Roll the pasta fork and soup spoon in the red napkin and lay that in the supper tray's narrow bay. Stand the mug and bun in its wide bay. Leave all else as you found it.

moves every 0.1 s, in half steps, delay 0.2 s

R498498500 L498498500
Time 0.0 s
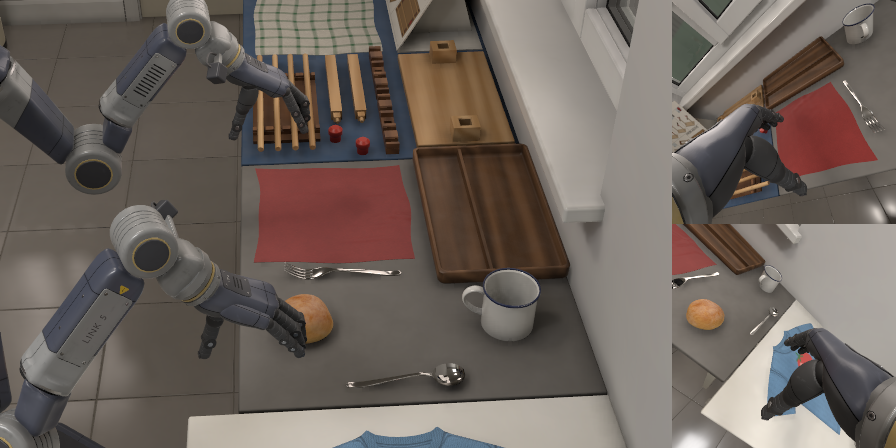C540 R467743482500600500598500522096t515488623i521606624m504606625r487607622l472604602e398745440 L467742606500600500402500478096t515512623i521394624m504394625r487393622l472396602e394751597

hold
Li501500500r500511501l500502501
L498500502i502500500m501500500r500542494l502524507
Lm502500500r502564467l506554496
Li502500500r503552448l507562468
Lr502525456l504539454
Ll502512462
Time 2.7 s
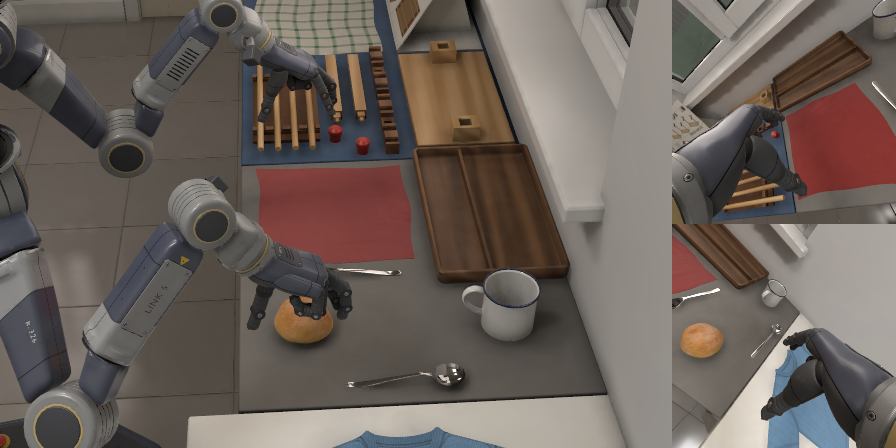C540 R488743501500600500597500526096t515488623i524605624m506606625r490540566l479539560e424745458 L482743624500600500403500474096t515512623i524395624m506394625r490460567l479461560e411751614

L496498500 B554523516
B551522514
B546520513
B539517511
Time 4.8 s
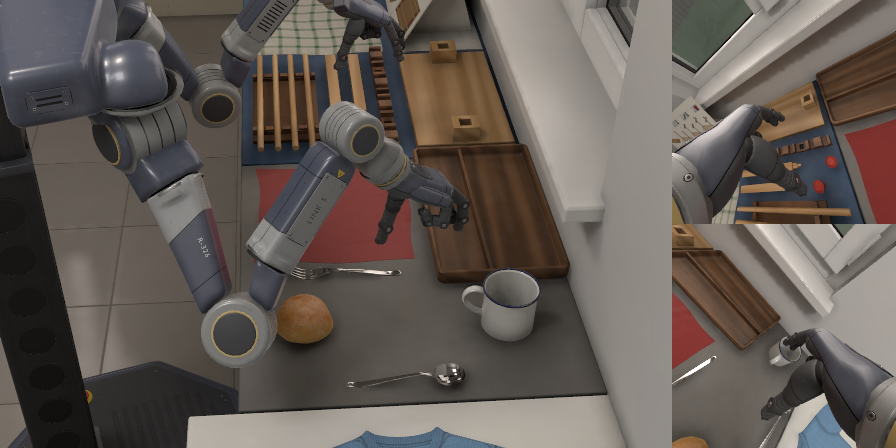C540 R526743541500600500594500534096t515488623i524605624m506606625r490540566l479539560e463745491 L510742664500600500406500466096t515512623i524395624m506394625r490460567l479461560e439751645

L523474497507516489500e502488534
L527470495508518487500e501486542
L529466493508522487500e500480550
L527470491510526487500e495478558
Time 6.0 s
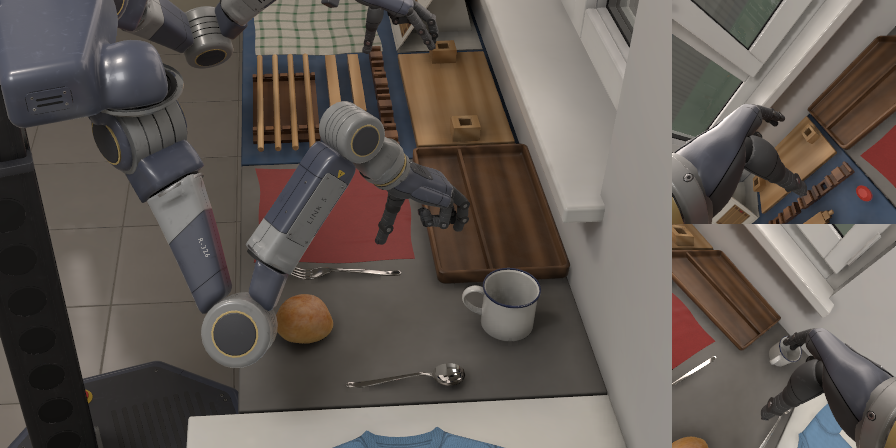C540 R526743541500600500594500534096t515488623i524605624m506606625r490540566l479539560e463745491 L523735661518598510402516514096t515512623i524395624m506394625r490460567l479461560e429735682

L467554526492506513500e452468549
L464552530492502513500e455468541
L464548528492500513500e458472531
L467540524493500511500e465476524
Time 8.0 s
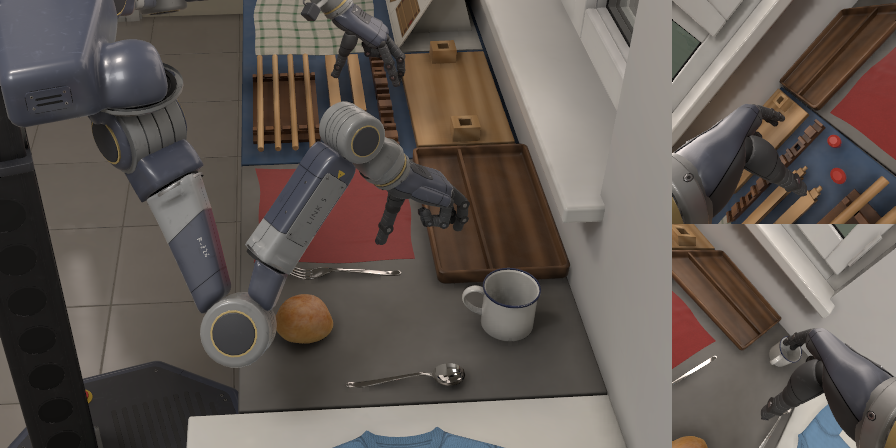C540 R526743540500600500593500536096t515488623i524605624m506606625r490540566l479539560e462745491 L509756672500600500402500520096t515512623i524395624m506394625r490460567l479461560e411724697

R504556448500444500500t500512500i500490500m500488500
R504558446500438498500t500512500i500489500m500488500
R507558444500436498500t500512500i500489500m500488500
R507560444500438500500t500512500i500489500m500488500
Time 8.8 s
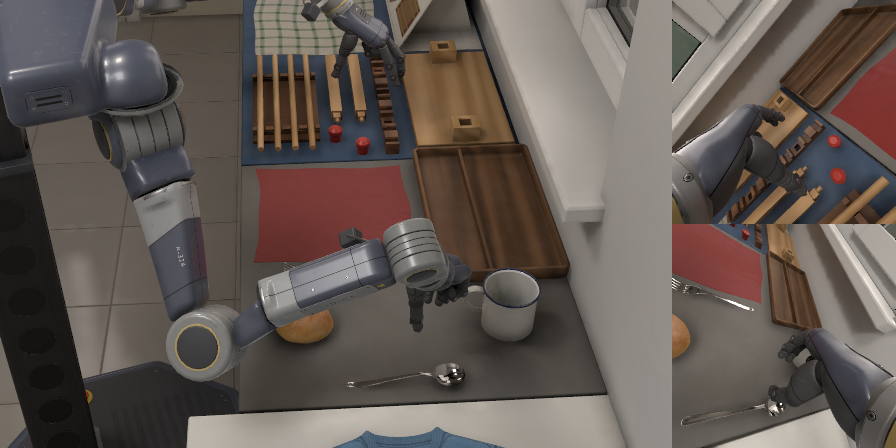C540 R529768518500600500532500595039t515519625i524572626m506574625r490540566l479539560e454745485 L509756672501600500402500520096t515512623i524395624m506394625r490460567l479461560e411724697

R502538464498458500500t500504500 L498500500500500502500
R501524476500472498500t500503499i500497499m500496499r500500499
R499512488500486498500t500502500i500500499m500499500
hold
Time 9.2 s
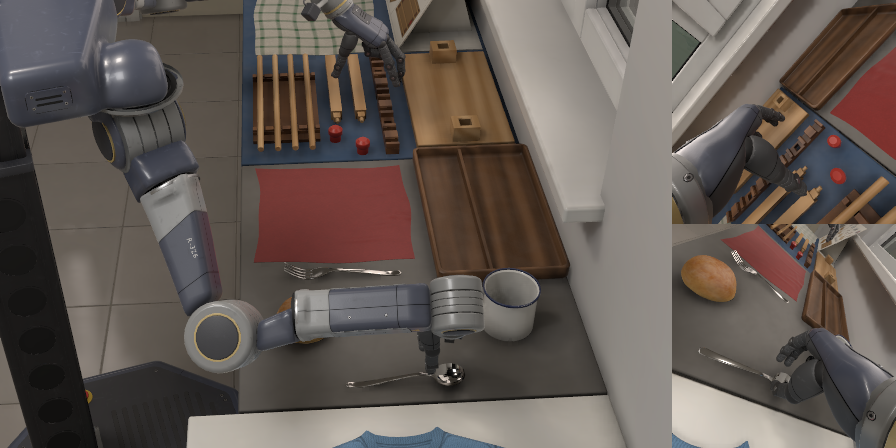C540 R530778509500600500499500600030t515524625i524568626m506569625r490540566l479539560e459740483 L509756672500600500402500520096t515512623i524395624m506394625r490460567l479461560e411724697

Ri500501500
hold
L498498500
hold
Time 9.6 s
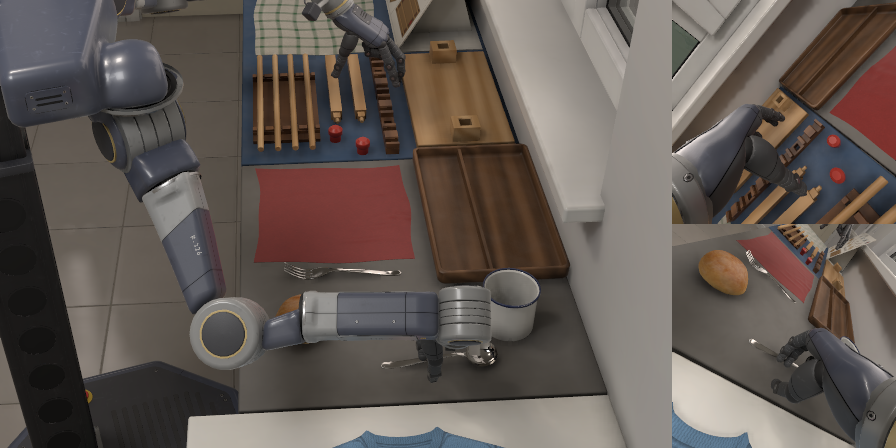C540 R530779508500600500493500600027t515526625i524568625m506568625r490540566l479539560e461739483 L509756672500600500402500520096t515512623i524395624m506394625r490460567l479461560e411724697

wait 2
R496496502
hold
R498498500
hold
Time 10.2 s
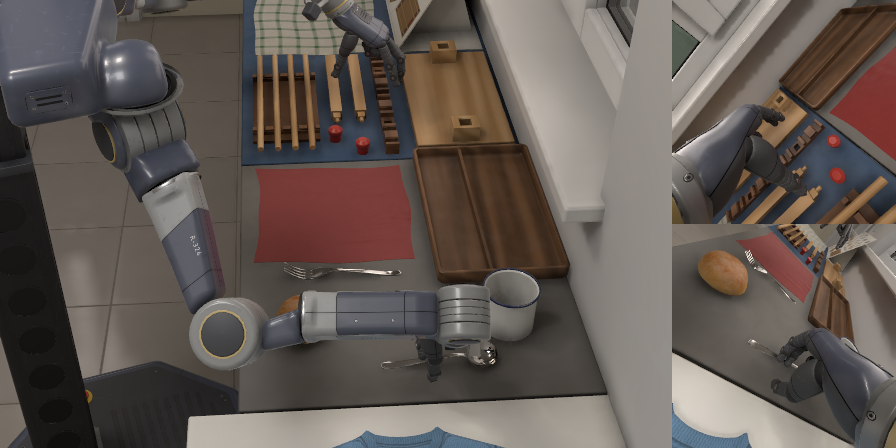C540 R530779508500600500493500600027t515526625i524568625m506568625r490540566l479539560e461739483 L509756672500600500402500520096t515512623i524395624m506394625r490460567l479461560e411724697

R504494502
R511484509
R524470519
R537454531
R544452535
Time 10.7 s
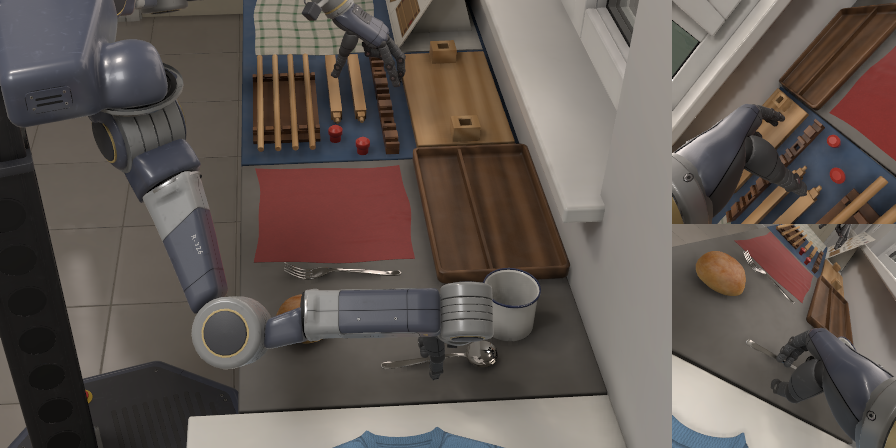C540 R531778508500600500493500600027t515526625i524568625m506568625r490540566l479539560e462738483 L509756672500600500402500520096t515512623i524395624m506394625r490460567l479461560e411724697

R542466533500502500500
R531496524
R516530514e515498510
R505546507
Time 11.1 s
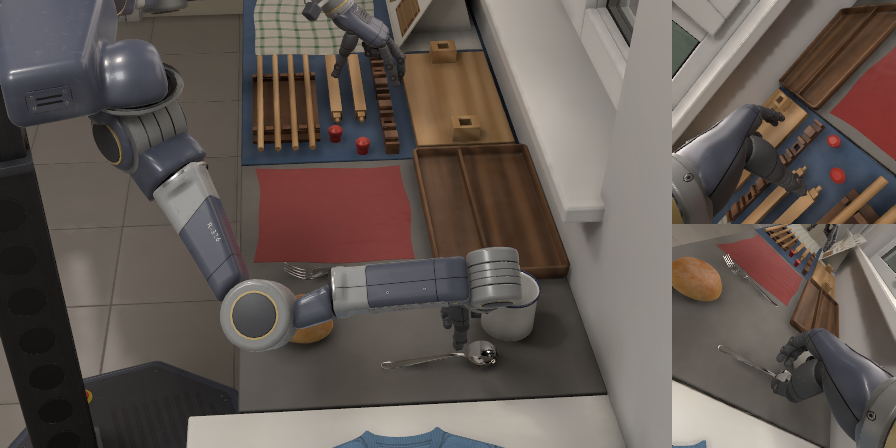C540 R540769515500600500493500600027t515526625i524568625m506568625r490540566l479539560e472733486 L509756672500600500402500520096t515512623i524395624m506394625r490460567l479461560e411724697

R500542502
R498528500
hold
hold
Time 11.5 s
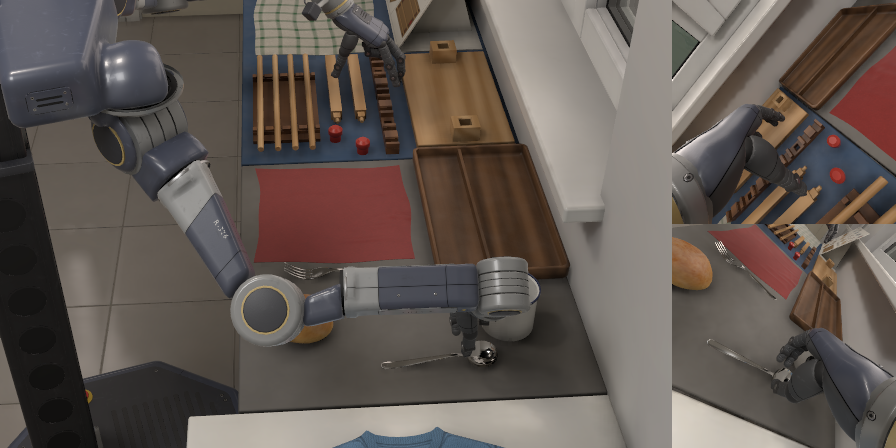C540 R543777517500600500494500600027t515526625i524568625m506568625r490540566l479539560e473734488 L509756672500600500402500520096t515512623i524395624m506394625r490460567l479461560e411724698

hold
hold
R496504502500498500500
R494512501
R494520503500496500500
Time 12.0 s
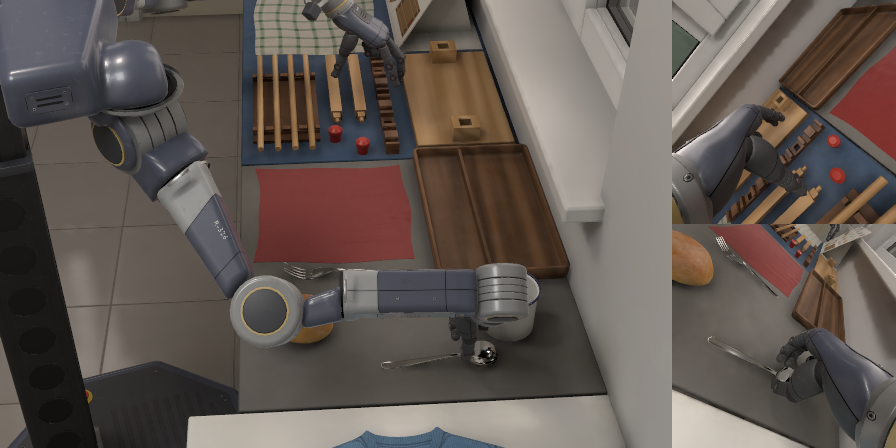C540 R543779517500600500494500600027t515526625i524568625m506568625r490540566l479539560e473734488 L509756672500600500402500520096t515512623i524395624m506394625r490460567l479461560e411724698

R492526503
R494526503500498500500
R496522500500498500500
R496514500
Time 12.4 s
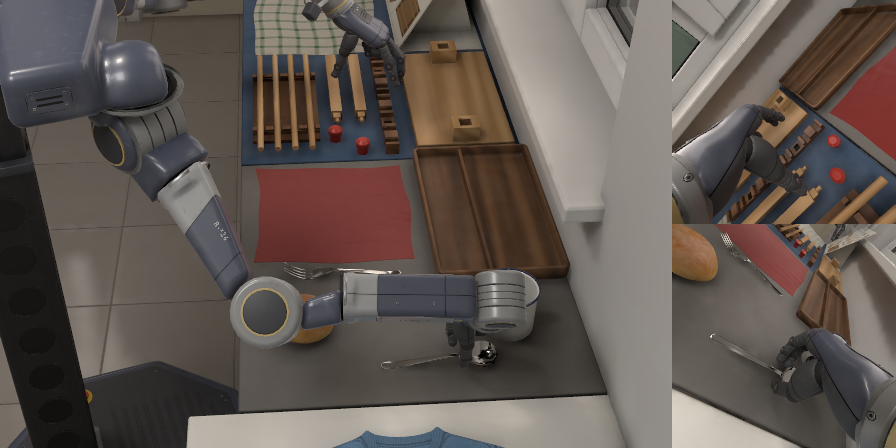C540 R542783518500600500492500600027t515526625i524568625m506568625r490540566l479539560e472736489 L509756672500600500402500520096t515512623i524395624m506394625r490460567l479461560e411724698

R498508500
R498506500
hold
hold
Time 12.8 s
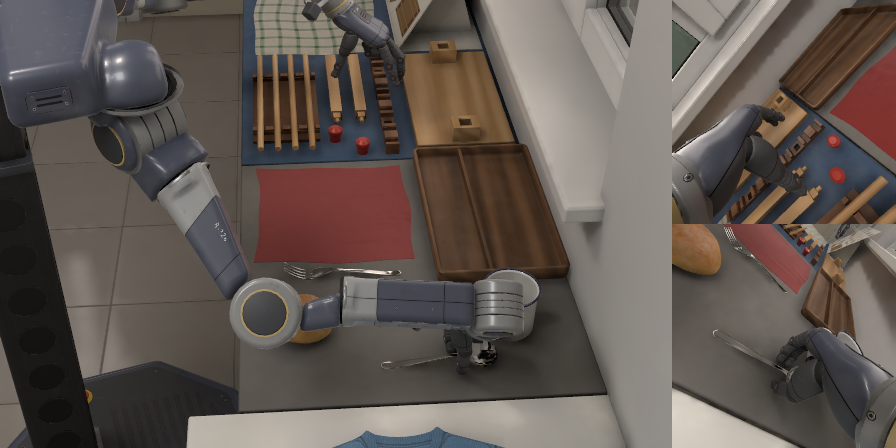C540 R541786518500600500491500600027t515526625i524568625m506568625r490540566l479539560e472737490 L509756672500600500402500520096t515512623i524395624m506394625r490460567l479461560e411724698

R498504500
hold
R496500500
R496498500
R496496498
hold
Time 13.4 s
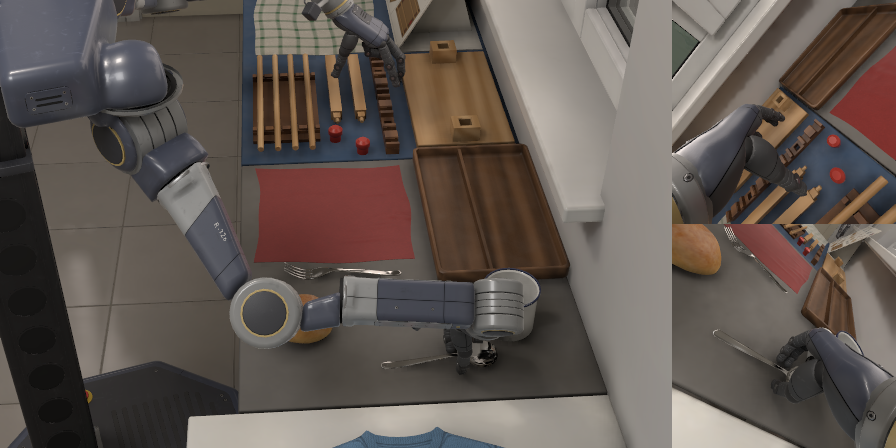C540 R541786518500600500491500600027t515526625i524568625m506568625r490540566l479539560e472737490 L509756672500600500402500520096t515512623i524395624m506394625r490460567l479461560e411724698

R498496500
Rt500505500i500497501m500496500
Rt500506500m500495500
Rt500506500i500496500m500495500
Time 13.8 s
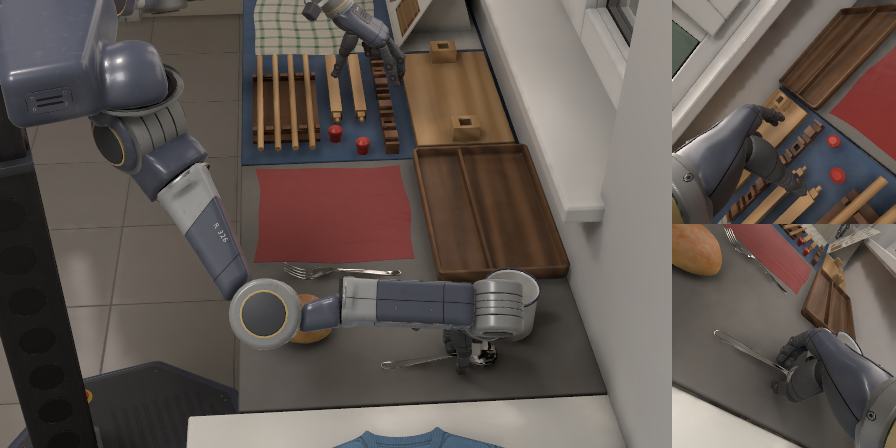C540 R541786517500600500491500600026t515527625i524567625m506567625r490540566l479539560e472737490 L509756672500600500402500520096t515512623i524395624m506394625r490460567l479461560e411724698

Rt500505500i500493500m500495500
Rt500505500m500495500
Rt500505500i500494500m500495500
Rt500505500i500493500m500494500
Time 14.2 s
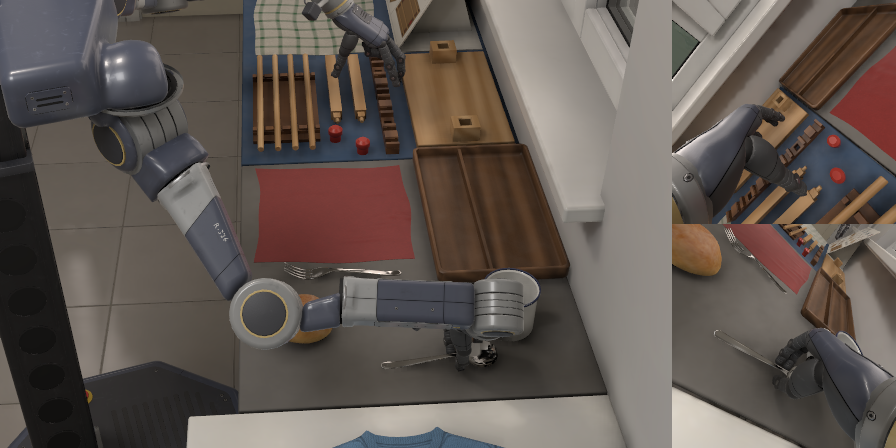C540 R541786517500600500491500600012t515534625i524560626m506560626r490540566l479539560e472737490 L509756672500600500402500520096t515512623i524395624m506394625r490460567l479461560e411724698

Rt500505500i500493500m500494500
Rt500505500i500493500m500494500
Rt500505499m500495499
Ri499496498m500498498l500500499
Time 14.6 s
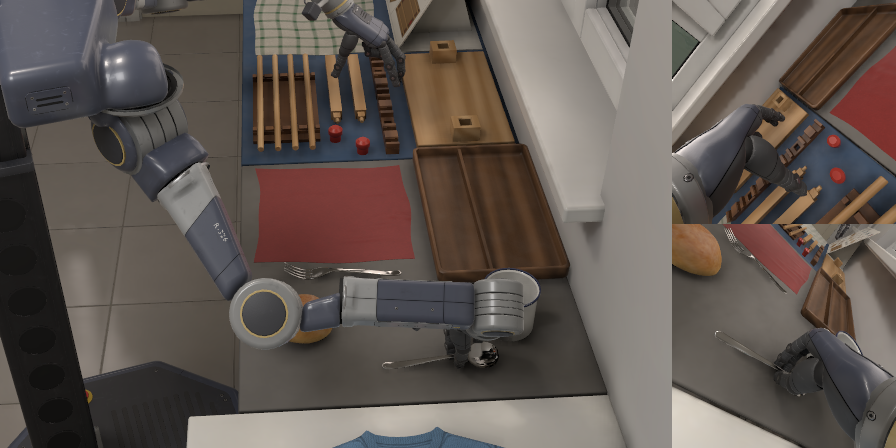C540 R541786517500600500491500600001t515539625i524554626m506555626r490540566l479539560e472737490 L509756672500600500402500520096t515512623i524395624m506394625r490460567l479461560e411724698

Rm500499499r500501498l500500498
R498496500t501504498m500500499r500500497l500500497
R498492500t501504499i500498500m500499500
R498484500
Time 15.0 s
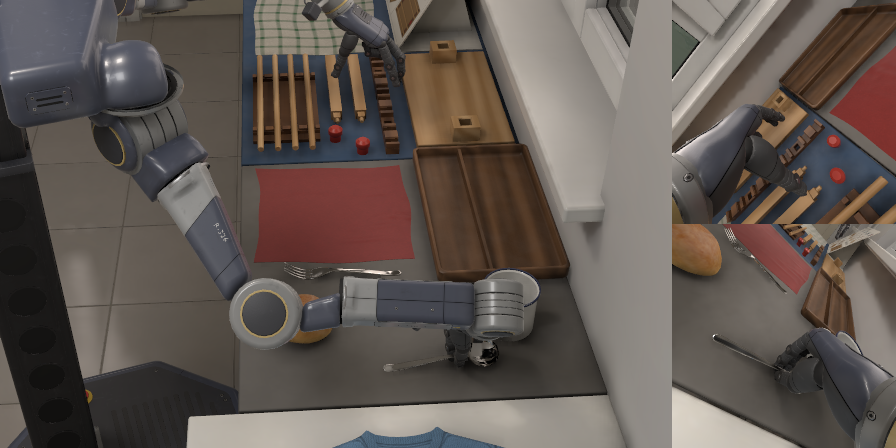C540 R541786517500600500491500600000t515540625i524551625m506553625r490540564l478539558e472737490 L509756672500600500402500520096t515512623i524395624m506394625r490460567l479461560e411724698

R498470502r500501499
R498460502
R498462500
R496470500e503486492
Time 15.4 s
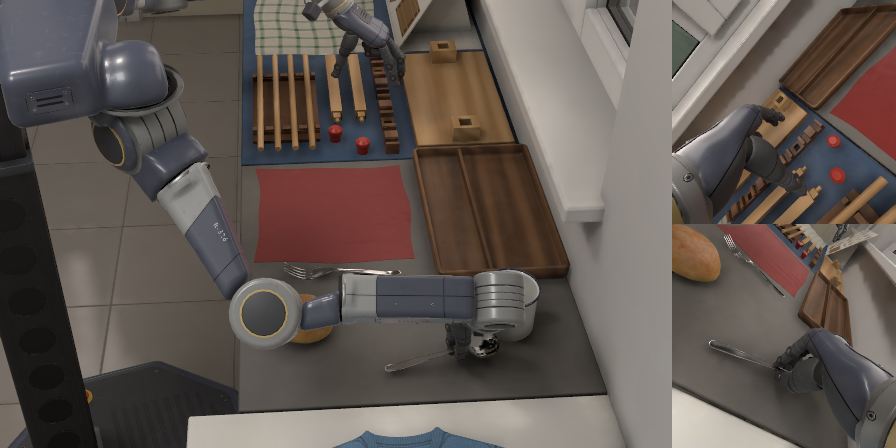C540 R541781518500600500491500600000t515540625i524552626m506553625r490540562l478539557e472736489 L509756672500600500402500520096t515512623i524395624m506394625r490460567l479461560e411724698

R498484500
R498494500
hold
hold
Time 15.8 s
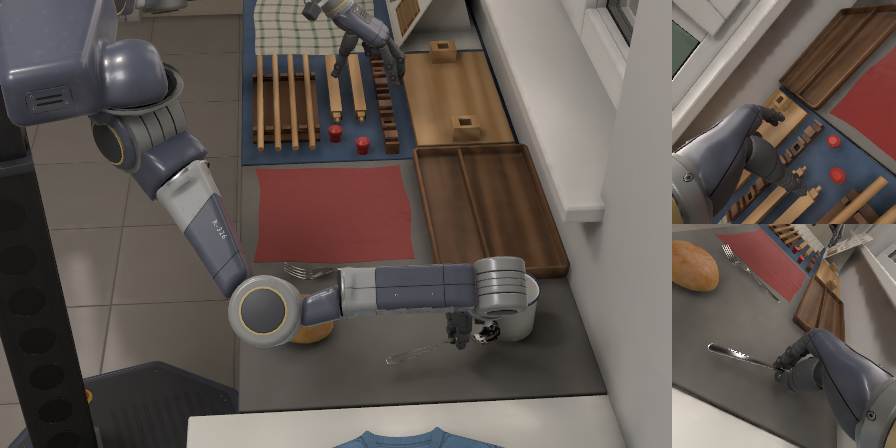C540 R541776517500600500491500600000t515540625i524552626m506553625r490541562l478539556e472734487 L509756672500600500402500520096t515512623i524395624m506394625r490460567l479461560e411724697

R498482500
R498464500
R495440505500502500500
R490428513500508500500
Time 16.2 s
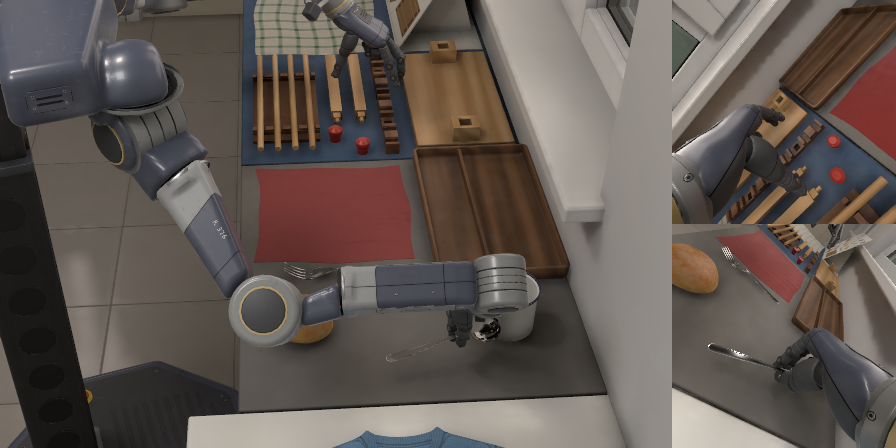C540 R541774517500600500491500600000t515541625i524552626m506553625r490541562l478539556e472733487 L509756672500600500402500520096t515512623i524395624m506394625r490460567l479461560e411724697

R480436532500520500500
R469456555500530500500e470524494
R461480576500542500500e457542503
R453494589500552500500e452556514
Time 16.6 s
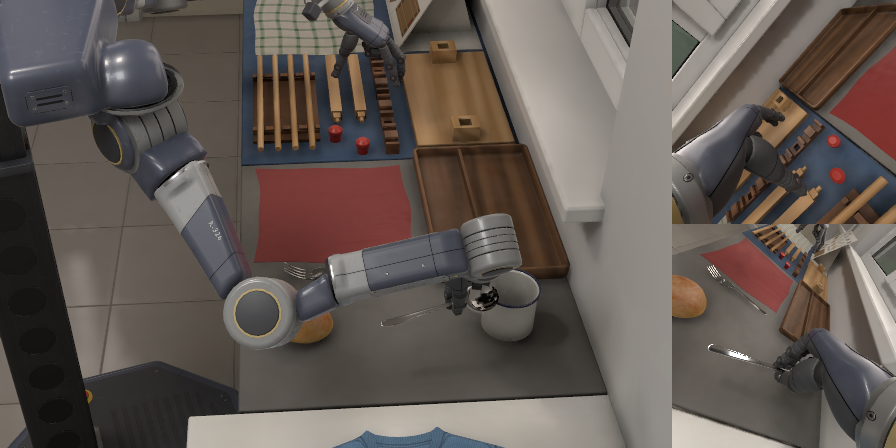C540 R538761522500600500501500600000t515541625i524552626m506553625r490541562l478539556e472732486 L509756672500600500402500520096t515512623i524395624m506394625r490460567l479461560e411724697

R449498593500554500500
R449502593500554500500t502504499i499497499r500500499l501501499
R451508593502554500500
R451514593502554500500
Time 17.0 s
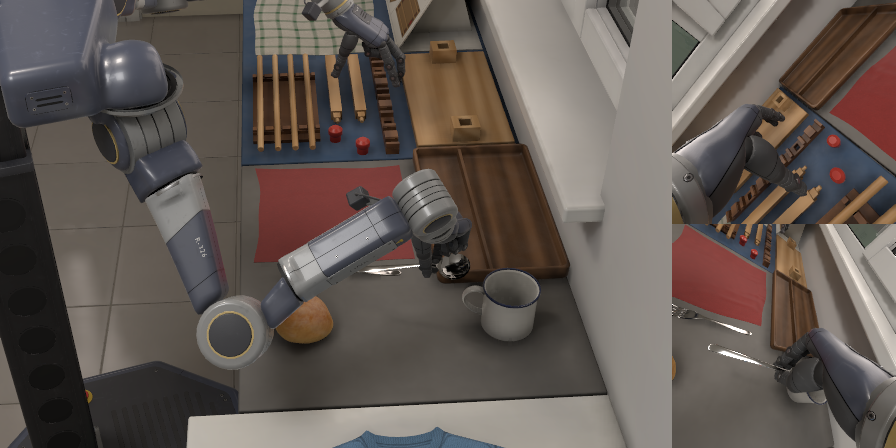C540 R529760541500600499538501593000t515541625i524552626m506553625r490541562l478539556e462743488 L509756672500600500402500520096t515512623i524395624m506394625r490460567l479461560e411724698

R451520593500554500500
R451526591500552500500
R451528589500552500500e481534558
R453528587500554498500e491526559
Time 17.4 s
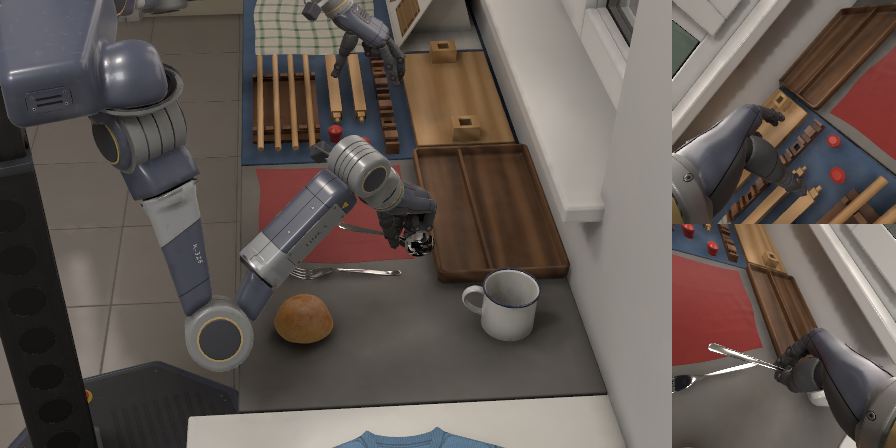C540 R517764564500600500575500567000t515541625i524551626m506552625r490541561l479540556e452757502 L509756672500600500402500520096t515512623i524395624m506394625r490460567l479461560e411724698

R454528585500554498500
R454530585500552500500
R454530585500552500500
R456530581500550500500
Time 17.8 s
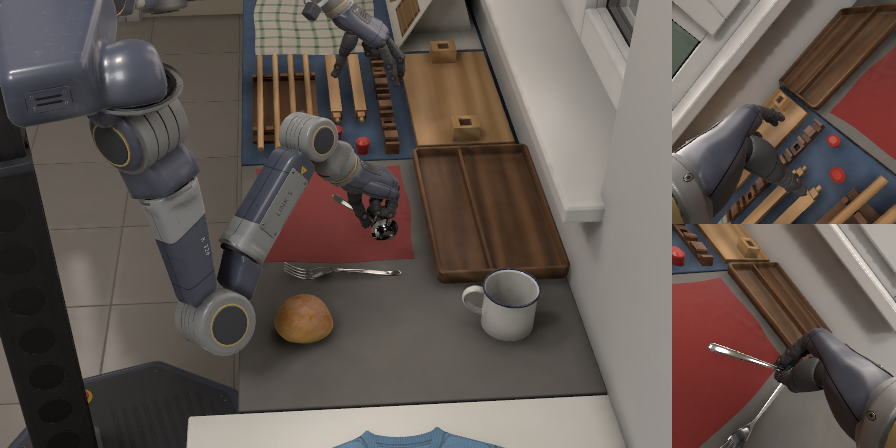C540 R506771584500600500594500533000t515541625i524551626m506552625r490541561l479540556e452762515 L509756672500600500402500520096t515512623i524395624m506394625r490460567l479461560e411724698

R461532574500544498500
R466536564500538498500e539488561
R475538541500526500500
R487536521502514500500
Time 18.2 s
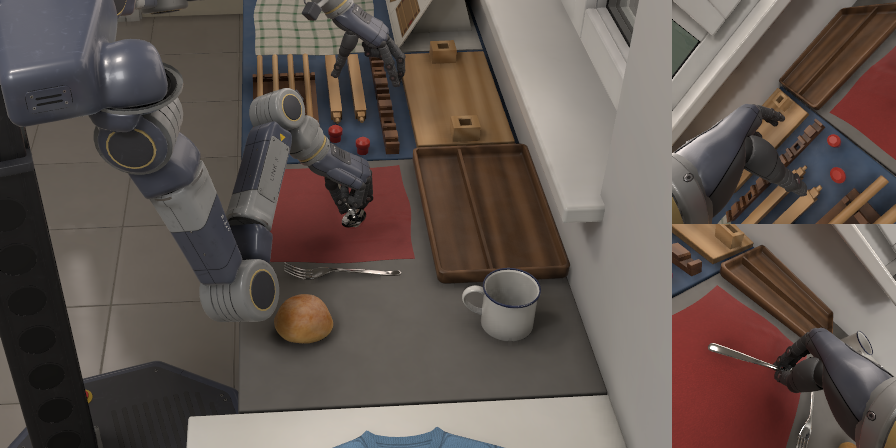C540 R499777599500600500600500503000t515541625i524551626m506552625r490541561l479540556e459761526 L509756672500600500402500520096t515512623i524395624m506394625r490460567l479461560e411724698

R495528507
R498518500t501503499
R498508498500500500500t501501500i500499500
Rt500499500i500501500m500501500
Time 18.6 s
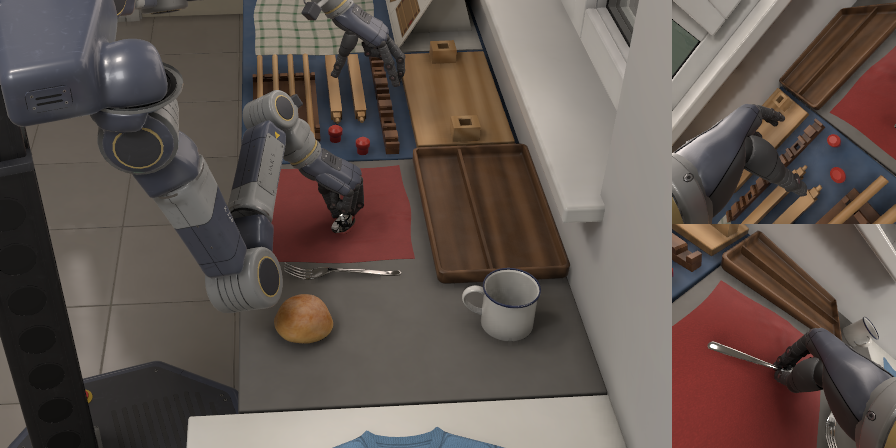C540 R497785603500600500600500493000t515541625i524551626m506552625r490541561l479540556e460761532 L509756672500600500402500520096t515512623i524395624m506394625r490460567l479461560e411724698

Rt500498500i500504501m500502500
Rt500497500i500504500m500504500
Rt500496500i501506501m500505500
Rt500493500i500511501m500508500r500500502l500500502
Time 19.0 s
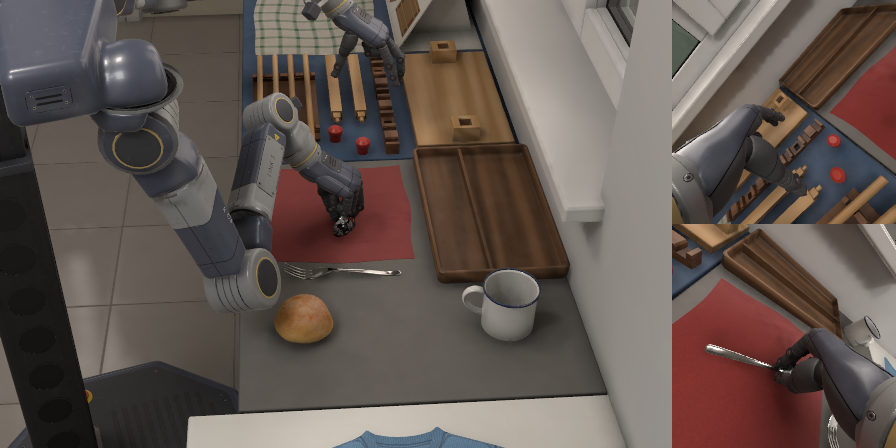C540 R497785603500600500600500493000t515538625i524552626m506554625r490541561l479540556e460761532 L509756672500600500402500520096t515512623i524395624m506394625r490460567l479461560e411724698

Ri500511501m500506500l500499502
Rt500497500i500510500m500503500r500499503l500499503
Ri500501498r500500502
Ri501502498r500500502
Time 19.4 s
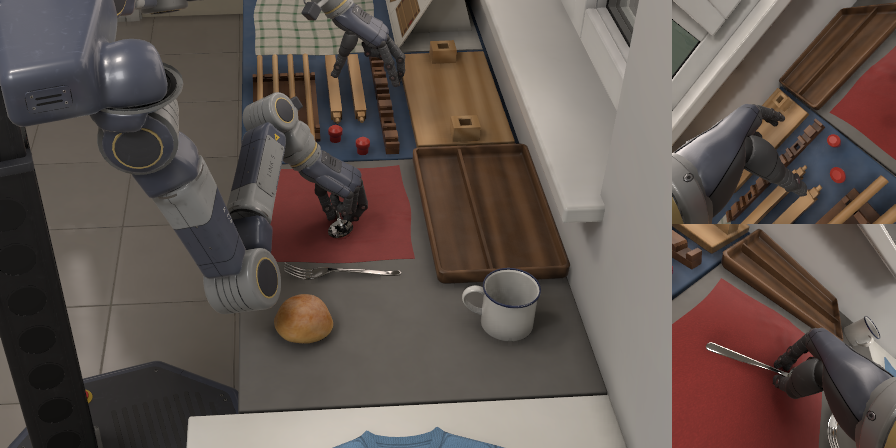C540 R497785603500600500600500493014t515532625i523559628m506562625r490541563l479539558e460761532 L509756672500600500402500520096t515512623i524395624m506394625r490460567l479461560e411724698

Ri501502499r500500502l500500501
hold
hold
hold
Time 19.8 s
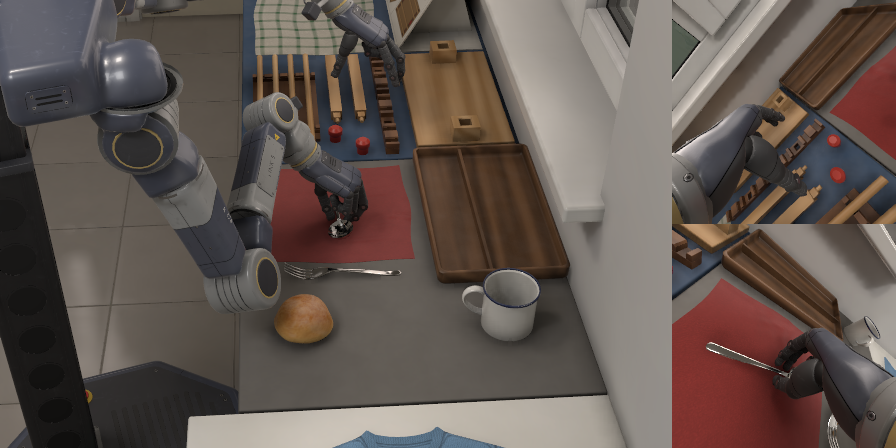C540 R497785603500600500600500493014t515532625i524561626m506561625r490540566l478539559e460761532 L509756672500600500402500520096t515512623i524395624m506394625r490460567l479461560e411724698

hold
hold
R498498496
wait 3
R500490498
R498480496500496500500t500497500i500503500m500503500
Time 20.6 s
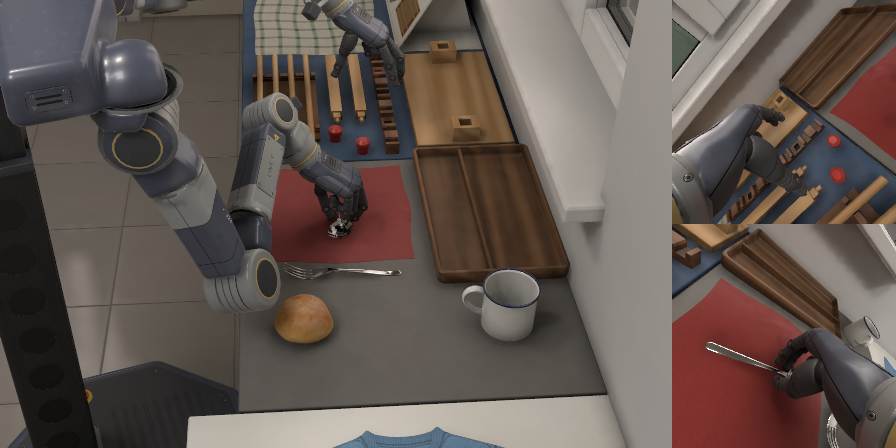C540 R496785603500600500600500493015t515532625i524562626m506561625r490540566l478539559e459761531 L509756672500600500402500520096t515512623i524395624m506394625r490460567l479461560e411724698

R497474488500486500500t500491500i500509500m500509500
R497474477500474500500
R496482467500458500500
R495492459500448500500
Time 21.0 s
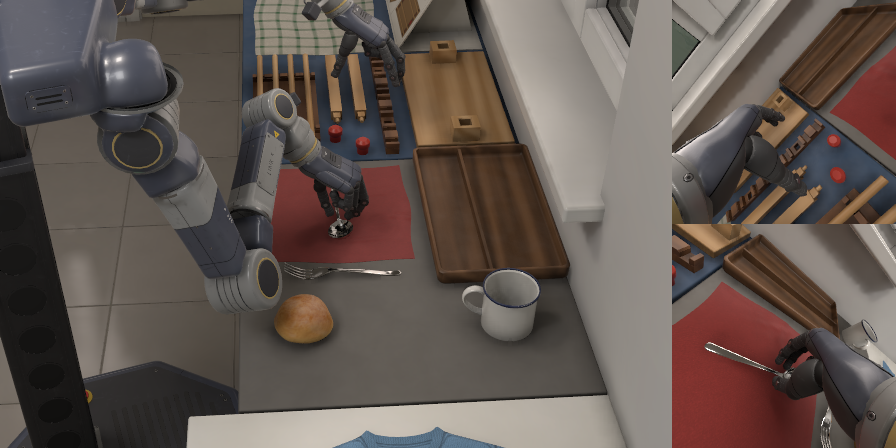C540 R496781601500600500600500500025t515527625i524567626m506567625r490540566l478539559e458761529 L509756672500600500402500520096t515512623i524395624m506394625r490460567l479461560e411724698

R495496459500450500500
R496496465500454500500
R498496468500456500500e449504472
R499496462500452500500e489488440
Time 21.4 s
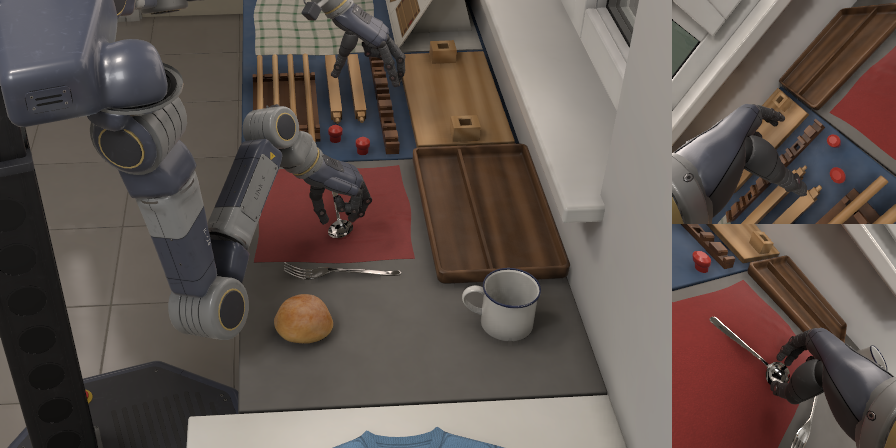C540 R495779593500600500593500536032t515523625i524570626m506570625r490540566l478539559e441765520 L509756672500600500402500520096t515512623i524395624m506394625r490460567l479461560e411724697

R498498451500442500500
R496500445500436500500
R495500445500436500500
R494500447500436502500
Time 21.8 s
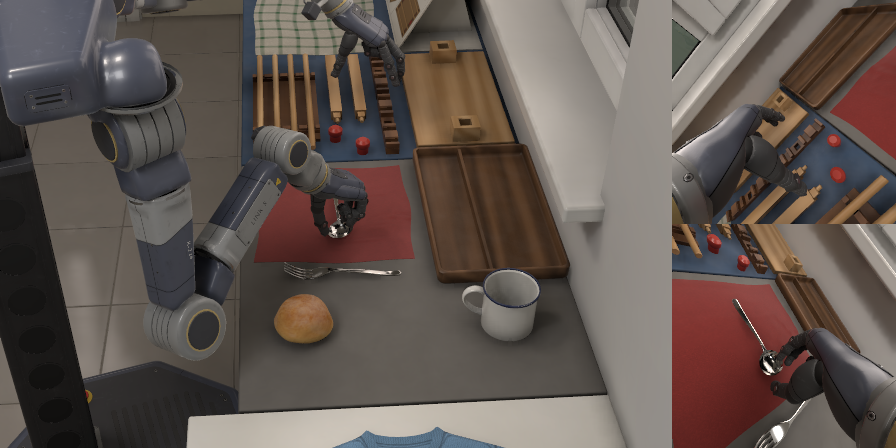C540 R495779585500600500572500570032t515523625i524571626m506570625r490540566l478539559e442760503 L509756672500600500402500520096t515512623i524395624m506394625r490460567l479461560e411724697

R494500449500436502500
R496496451502438500500
R495496455502440500500
R496498465500450500500
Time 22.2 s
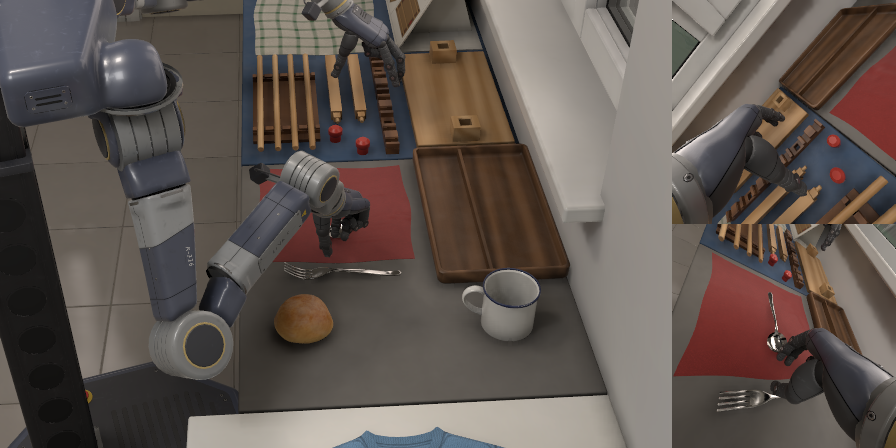C540 R494779574500600500531500595032t515523625i524571626m506570625r490540566l478539559e447748486 L509756672500600500402500520096t515512623i524395624m506394625r490460567l479461560e411724697

R497498475500466500500
R496498485500482502500
hold
R498500500500498500500
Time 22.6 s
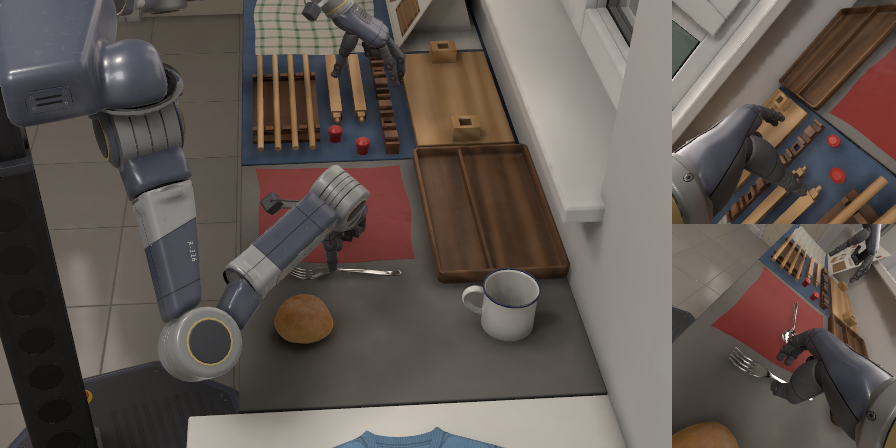C540 R494778568501600500501500600032t515523625i524570626m506570625r490540566l478539559e450744482 L509756672500600500402500520096t515512623i524395624m506394625r490460567l479461560e411724697

hold
hold
hold
hold
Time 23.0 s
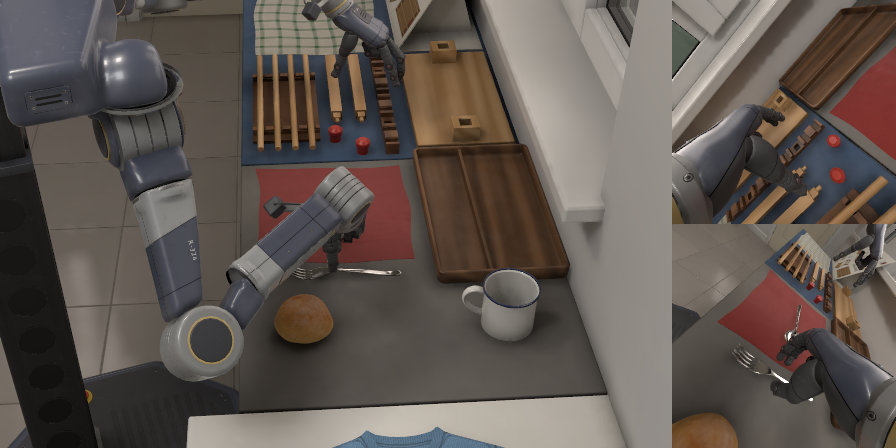C540 R493778567500600500498500600032t515523625i524571626m506570625r490540566l478539559e451743482 L509756672500600500402500520096t515512623i524395624m506394625r490460567l479461560e411724697

hold
R498500500
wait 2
R496508500
R494516499500502500500
R492526499
R492530499
R496526498
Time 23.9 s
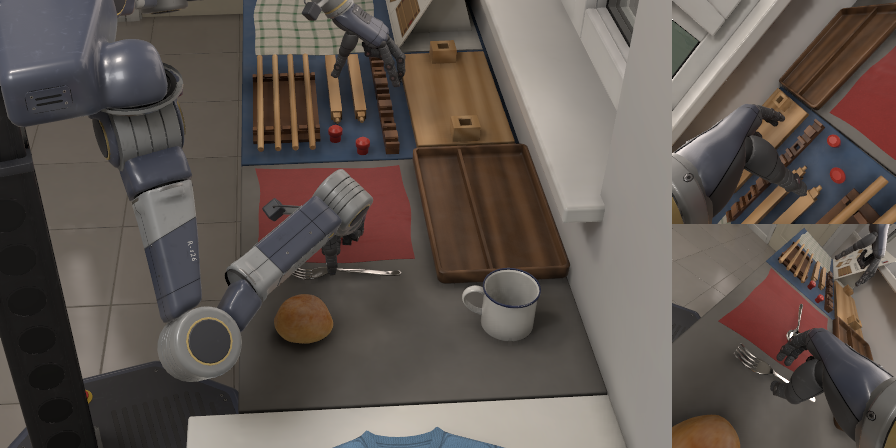C540 R493780567500600500498500600032t515523625i524570626m506570625r490540566l478539559e450744482 L509756672500600500402500520096t515512623i524395624m506394625r490460567l479461560e411724697

R498516498
R498508500
hold
hold
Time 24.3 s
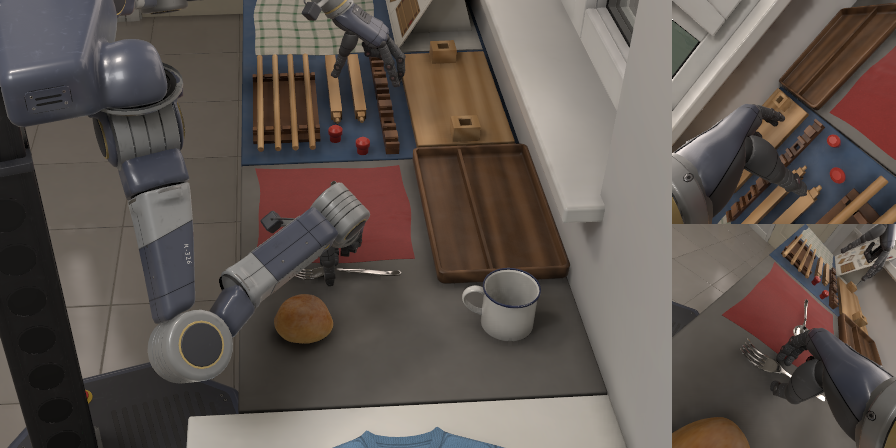C540 R492786567500600500499500600032t515523625i524571626m506570625r490540566l478539559e447746483 L509756672500600500402500520096t515512623i524395624m506394625r490460567l479461560e411724697

Rt500506500i500494500m500496500
Rt500507500i500493500m500495500
Rt500507500i500493500m500495500
Rt500507499i500493499m500495500
Rt500507499i500493499m500495500
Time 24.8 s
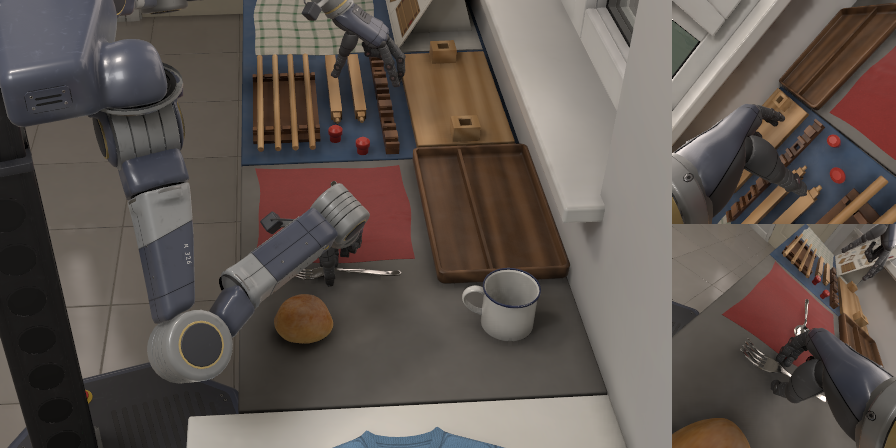C540 R492786567500600500499500600024t515527625i524565626m506566625r490540566l478539559e447746483 L509756672500600500402500520096t515512623i524395624m506394625r490460567l479461560e411724697

Rt500506500i500494500m500495500
Rt500502500i499497500m500495500
Rt501500500i499501500m500495500
Rm500495500
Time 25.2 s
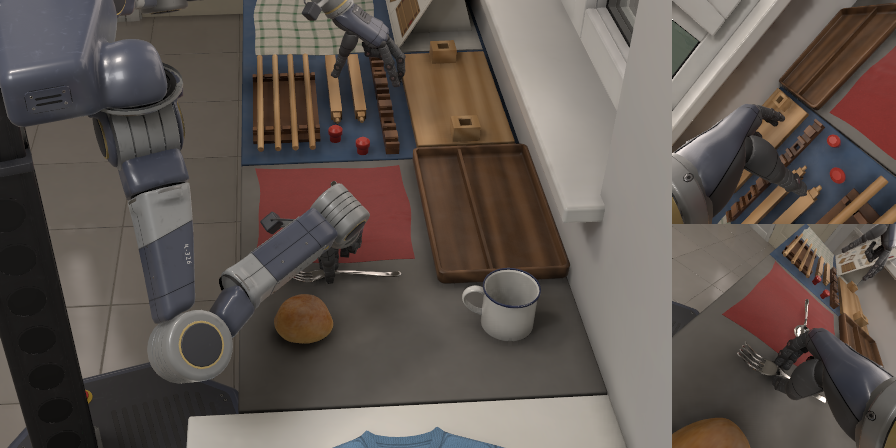C540 R492786567500600500499500600014t515531625i524559626m506561625r490540566l478539559e447746483 L509756672500600500402500520096t515512623i524395624m506394625r490460567l479461560e411724697

Rm500495500
Rm500495500
Rt500503499i500498499m500499499
R498498500t501506499i500497499m500499499r500500498l501500499
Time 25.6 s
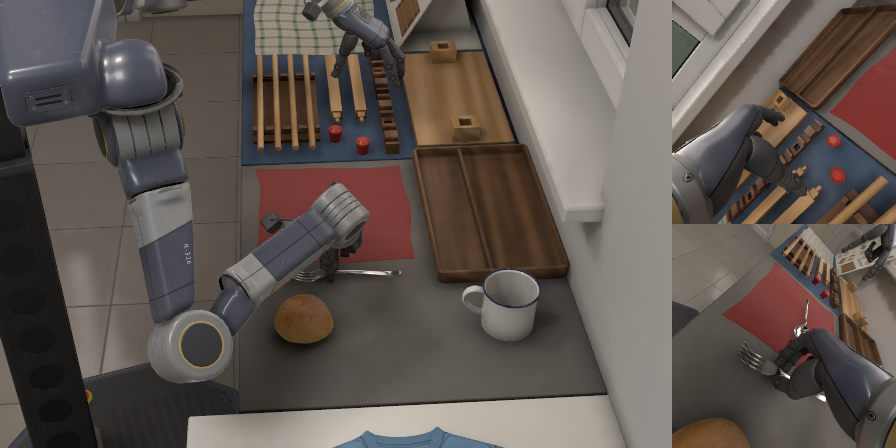C540 R492786567500600500499500600012t515531625i524560626m506555626r490540566l478539559e447746483 L509756672500600500402500520096t515512623i524395624m506394625r490460567l479461560e411724697

R498494500m500500499r500500497l501500498
R498484500m500499499l501500497
R498470500t500504499r500500497
R498460500m500498499r500501498
